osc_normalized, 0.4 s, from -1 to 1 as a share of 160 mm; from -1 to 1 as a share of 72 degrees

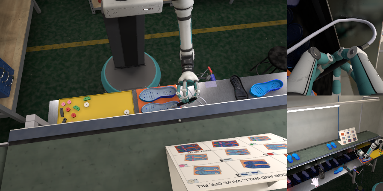R 693 257 182, 97 -17 -17, -10 -93 36, 16, tips 0 -10 139, 11 -9 141, 9 17 143, -8 18 143, -11 -10 141. Base. Camera 1037 -18 1035, -43 6 -90, 15 99 0

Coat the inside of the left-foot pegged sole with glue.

[-0.035, -0.366, -0.063, -0.170, 0.032, 0.026, 0.98, 0.000, 0.000, 0.000, 0.000, 0.000, 0.000, 0.000, 0.000, 0.000, 0.000, 0.000, 0.000, 0.000, 0.000, 0.000, 0.000, 0.000, 0.000]
